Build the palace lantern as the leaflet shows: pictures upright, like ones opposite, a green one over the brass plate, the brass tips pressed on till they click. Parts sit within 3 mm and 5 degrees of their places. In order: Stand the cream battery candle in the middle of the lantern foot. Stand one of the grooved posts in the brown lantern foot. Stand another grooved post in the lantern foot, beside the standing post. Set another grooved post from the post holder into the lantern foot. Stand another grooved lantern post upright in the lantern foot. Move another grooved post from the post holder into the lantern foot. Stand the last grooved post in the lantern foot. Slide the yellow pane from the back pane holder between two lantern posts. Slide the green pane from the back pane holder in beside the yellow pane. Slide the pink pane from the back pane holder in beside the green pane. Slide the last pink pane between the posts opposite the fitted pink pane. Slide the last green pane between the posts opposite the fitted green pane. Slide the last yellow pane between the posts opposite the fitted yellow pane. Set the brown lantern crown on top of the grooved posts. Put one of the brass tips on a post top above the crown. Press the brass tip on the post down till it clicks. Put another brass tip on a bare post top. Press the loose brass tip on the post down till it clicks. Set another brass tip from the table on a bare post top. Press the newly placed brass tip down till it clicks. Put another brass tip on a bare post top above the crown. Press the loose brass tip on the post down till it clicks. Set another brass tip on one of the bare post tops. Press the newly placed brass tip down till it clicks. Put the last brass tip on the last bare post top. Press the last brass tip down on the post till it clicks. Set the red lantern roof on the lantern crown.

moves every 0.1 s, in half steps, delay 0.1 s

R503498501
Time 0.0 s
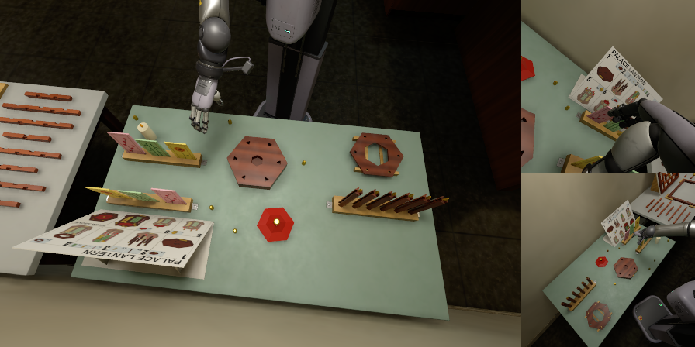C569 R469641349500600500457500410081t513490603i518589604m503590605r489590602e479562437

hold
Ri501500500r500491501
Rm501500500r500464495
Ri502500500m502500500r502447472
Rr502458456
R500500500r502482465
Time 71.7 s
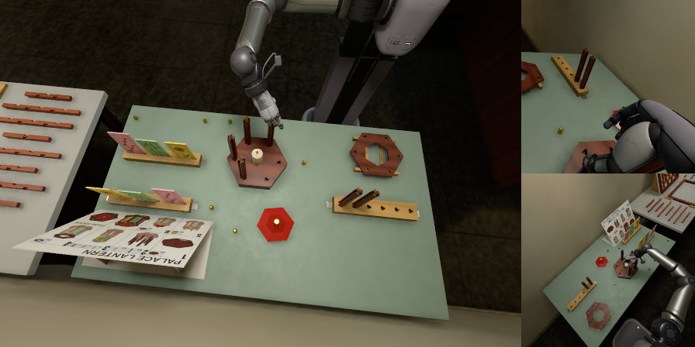C569 R521658355535593511525502403028t512512605i513567606m505537561r492534554e513622444

R625498409497544499500
R626500408497544499500
R626500408497544499500
R626502408497544499500
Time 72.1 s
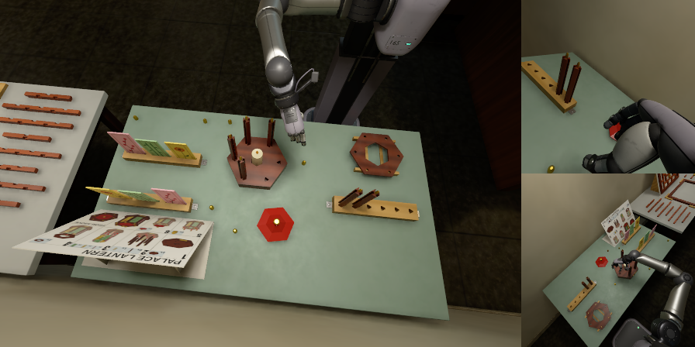C569 R542658338536593501499502400028t512512605i513567606m505537562r492534555e513620436

R626502408497544499500e519488403
R627502410497546499500
R627502410499546498500
R626500408497546499500
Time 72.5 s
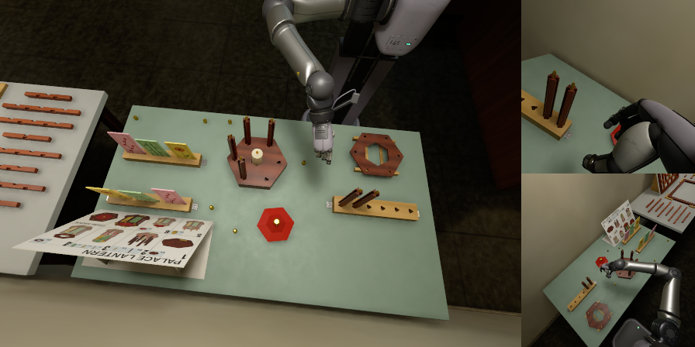C569 R559659326535593493478501402028t512512605i513567606m505537562r492534555e517618420

R626500408497546499500e566488373
R625500409497546499500
R622502413497544499500
R614504418497540499500
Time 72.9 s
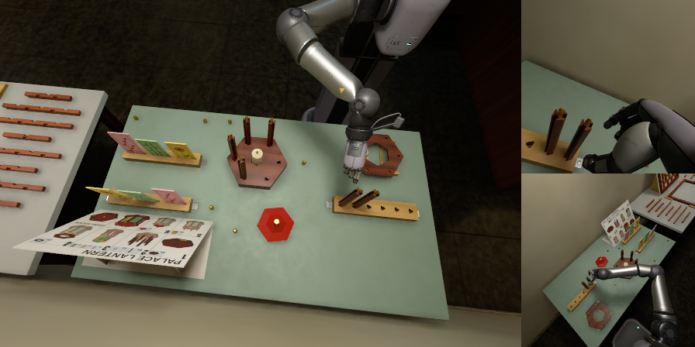C569 R578659311533593484455501410028t512512605i513567606m505537562r492534555e529616400

R587516440497532499500
R556526462497524499500
R527526483
hold
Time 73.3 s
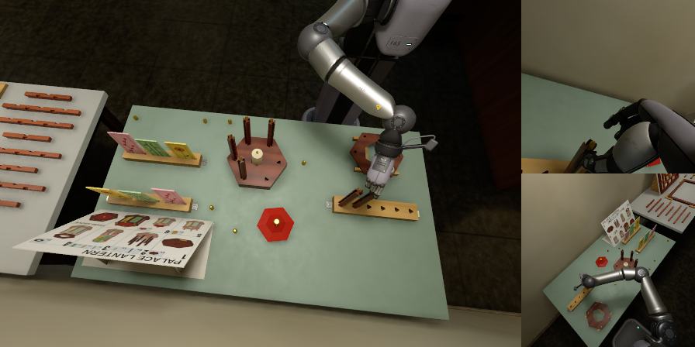C569 R589663302530593478442500418028t512512605i513567606m505537562r492534555e540616389

hold
hold
hold
R502510503t500504500i500495500
R502522503500502500500t500505500
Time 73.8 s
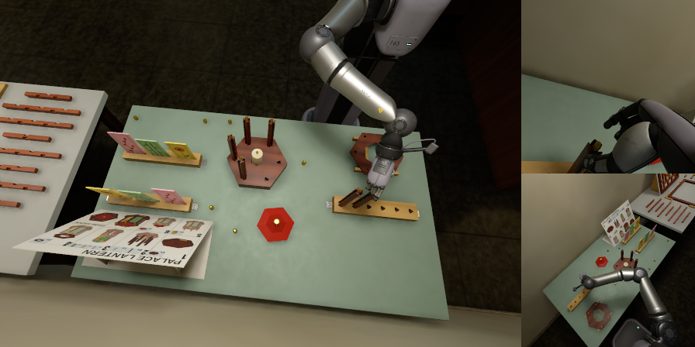C569 R590663302530593478442500419028t512512605i513567606m505537562r492534555e540616388

R502538503t500505500i500494500
R504546502t500505500i500493500
R501546502t500505500i500493500e502526496
R501538502t500504500i500492500
